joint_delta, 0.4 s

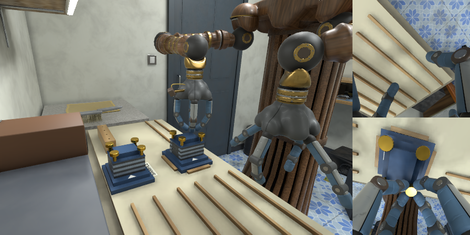R joints 17 86 -95 105 84 -86 -154, 583 80 129, 1 0 -100, -47 -89 0, 20, tips 0 -20 178, 20 -1 178, 0 20 178, -20 0 178. L joints 77 95 -105 123 86 -75 50, 531 409 115, 0 0 -100, -100 -6 0, 88, tips 0 54 179, 146 0 158, 0 -54 179, -146 0 157. Torso joints 362. Camera 951 688 391, -42 -85 -31, -90 44 2

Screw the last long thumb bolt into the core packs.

R514473511517462497842485t500509496i487500494m501488494r511500494 L499496494498494503501499t500501500i501500500m500500500r500500501 T506
